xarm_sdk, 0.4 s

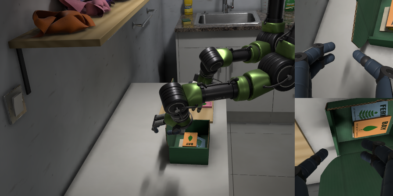R 445 -114 157, 29 2 -96, 28 96 10, 58, tips 0 -37 145, 12 38 146, -12 37 146. L 619 148 200, 37 -65 -66, -87 2 -50, 31, tips 0 25 145, 12 -24 147, -12 -24 147. Base. Camera 719 1266 822, -4 -91 -40, -99 8 -8
right.set_servo_cartesian([445.2, -114.0, 157.3, 173.8, 16.0, 162.1])
right.set_gripper_position(390)
right.move_thumb(0.0, -37.2, 145.1)
right.move_index(11.5, 38.3, 146.4)
right.move_middle(-11.5, 37.2, 146.3)
left.set_servo_cartesian([618.9, 147.7, 199.9, -142.9, -33.9, -114.2])
left.set_gripper_position(210)
left.move_thumb(0.0, 24.7, 145.3)
left.move_index(11.5, -23.6, 146.6)
left.move_middle(-11.5, -23.6, 146.6)
base.move(0.0, 0.0, 0.0)

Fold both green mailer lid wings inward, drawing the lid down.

right.set_servo_cartesian([436.0, -199.3, 182.4, 151.0, 8.0, 131.8])
right.set_gripper_position(238)
right.move_thumb(0.0, -25.9, 145.1)
right.move_index(11.5, 26.0, 146.5)
right.move_middle(-11.5, 25.1, 146.3)
left.set_servo_cartesian([618.8, 147.3, 200.1, -143.0, -33.8, -114.1])
left.set_gripper_position(213)
left.move_thumb(0.0, 24.8, 145.5)
left.move_index(11.5, -23.9, 146.7)
left.move_middle(-11.5, -23.9, 146.7)
base.move(0.0, 0.1, 0.0)
